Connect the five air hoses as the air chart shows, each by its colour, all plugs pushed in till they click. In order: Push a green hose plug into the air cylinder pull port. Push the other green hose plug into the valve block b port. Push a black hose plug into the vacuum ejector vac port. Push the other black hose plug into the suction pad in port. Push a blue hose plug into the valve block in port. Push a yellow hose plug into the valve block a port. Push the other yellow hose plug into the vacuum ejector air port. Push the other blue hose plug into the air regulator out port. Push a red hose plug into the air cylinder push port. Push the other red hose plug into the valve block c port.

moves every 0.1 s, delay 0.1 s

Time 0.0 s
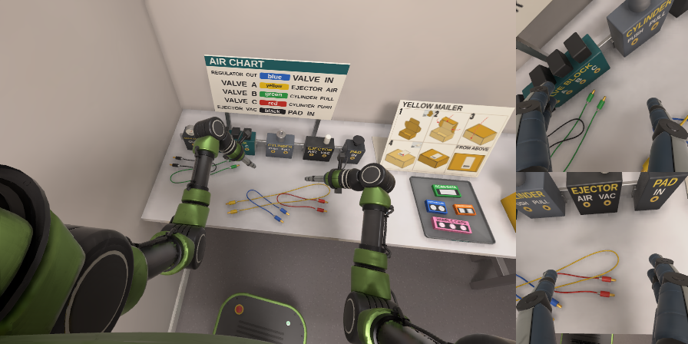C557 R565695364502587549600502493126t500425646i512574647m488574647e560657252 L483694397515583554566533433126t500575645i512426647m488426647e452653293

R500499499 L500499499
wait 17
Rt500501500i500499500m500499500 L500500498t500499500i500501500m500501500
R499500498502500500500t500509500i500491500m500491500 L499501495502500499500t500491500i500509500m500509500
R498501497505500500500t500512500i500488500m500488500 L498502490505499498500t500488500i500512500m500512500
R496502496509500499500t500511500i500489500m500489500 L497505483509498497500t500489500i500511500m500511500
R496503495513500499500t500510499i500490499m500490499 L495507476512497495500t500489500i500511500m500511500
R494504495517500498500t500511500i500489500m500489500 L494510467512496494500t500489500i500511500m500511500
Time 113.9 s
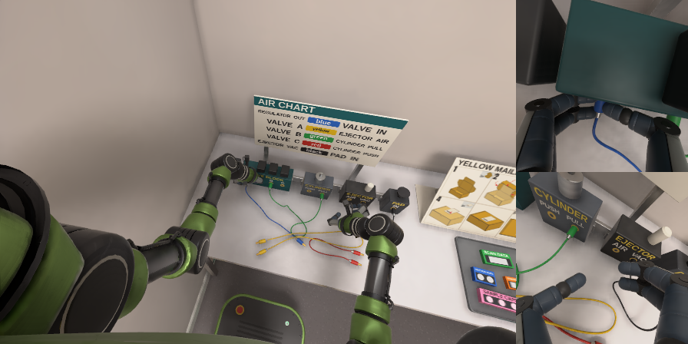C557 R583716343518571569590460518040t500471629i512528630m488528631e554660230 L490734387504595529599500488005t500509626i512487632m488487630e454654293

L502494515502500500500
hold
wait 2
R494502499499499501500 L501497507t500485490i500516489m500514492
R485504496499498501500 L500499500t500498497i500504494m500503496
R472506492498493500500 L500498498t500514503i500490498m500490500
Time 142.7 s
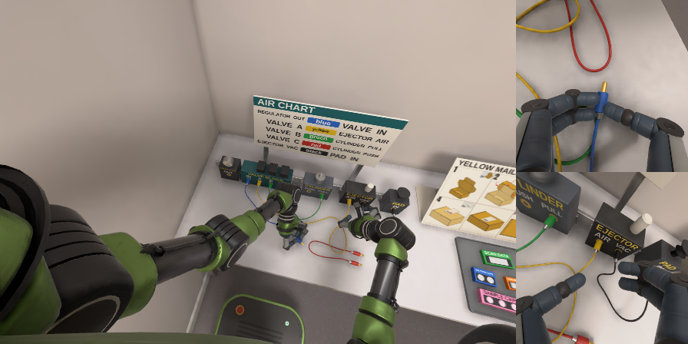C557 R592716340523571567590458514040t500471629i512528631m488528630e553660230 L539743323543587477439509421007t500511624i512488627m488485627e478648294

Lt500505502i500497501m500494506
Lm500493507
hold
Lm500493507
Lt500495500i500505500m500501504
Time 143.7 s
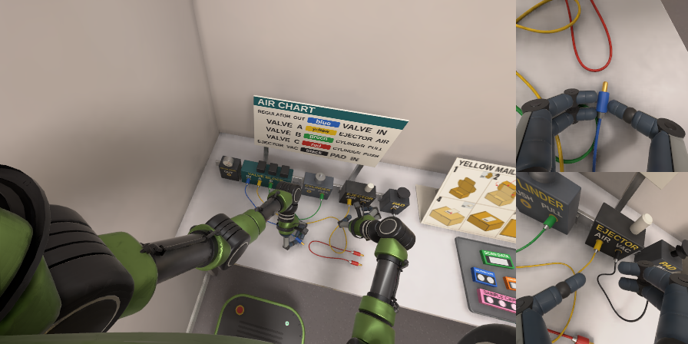C557 R592716340523571567590458514040t500471629i512528631m488528630e553660230 L540743324543587476439509421011t500515630i512486631m488487628e478648295

L497504496t500498499i500501499m500498503
Lt500490493i500508495m500505500
L498503497t500481487i500514491m500511496
L497498497t500478483i500518489m500515494
L496492498500499500500t500480485
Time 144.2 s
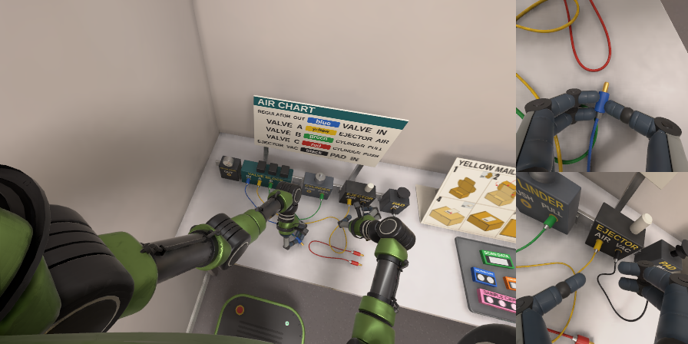C557 R592716340523571567590458514040t500471629i512528631m488528630e553660230 L539743323543587476439509421007t500511628i512488631m488485628e478648295

L494484500501496501500t500481485i500518488m500516493
L490476503503492502500t500482486i500519487
L481468508507484503500t500485490i500517489m500514493
L471466513510476503500t500487491i500516489m500512493
L462468518512470502500t500485489i500517488m500514492
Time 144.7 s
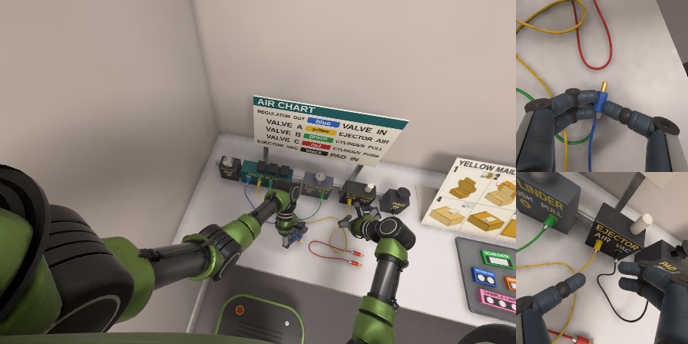C557 R592716339523571567590458514040t500471629i512528631m488528630e553660229 L537737324542589482445510417005t500508626i512487633m488485630e471652288

L457473521513466501500t500483487i500519487m500516491
L454479523512464500500i500520486m500516490
L453484524512463498500
L452488525510463496500
L452490526508463495500
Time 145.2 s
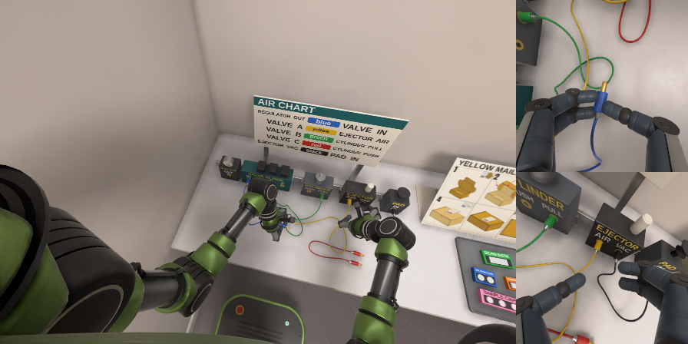C557 R593715340523571567590458514040t500471629i512528631m488528630e553660230 L521727334541590515485523404005t500508626i512487633m488485630e455659271

L451492527505462494500
L451494528503462493500
L451496529502463492500t500484488i500518487m500515491
L451497530501463491500i500519487
L451498530500463490500t500485489i500517488m500514492
